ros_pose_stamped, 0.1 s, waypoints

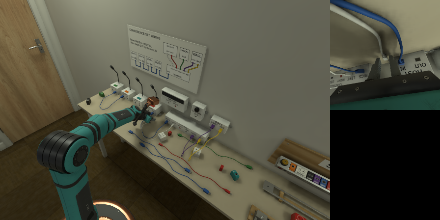R 737 327 20, 73 2 -68, -2 100 0, 24. Base. Camera 180 -367 880, 53 54 -65, 74 -67 5
pose: {position: {x: 0.7367, y: 0.3273, z: 0.0199}, orientation: {x: -0.012, y: 0.916, z: 0.004, w: 0.401}}
gripper: {position: 0.0236}
base: {forward: 0.0000, left: 0.0000, turn_left: 0.000}

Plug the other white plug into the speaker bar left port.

pose: {position: {x: 0.7364, y: 0.3272, z: 0.0201}, orientation: {x: -0.012, y: 0.916, z: 0.004, w: 0.401}}
gripper: {position: 0.0000}
base: {forward: 0.0000, left: 0.0003, turn_left: -0.001}
